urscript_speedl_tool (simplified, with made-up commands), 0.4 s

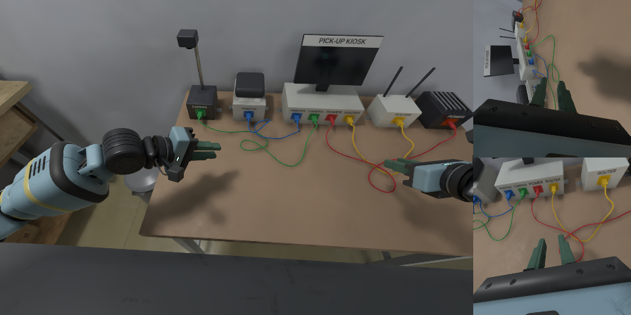R 406 398 259, -8 68 73, 99 0 12, 25. L -62 402 302, 77 51 39, -45 86 -23, 22. Base. Head 3 55. Camera 517, 0 82 57, 100 0 0

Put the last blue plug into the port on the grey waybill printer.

halt
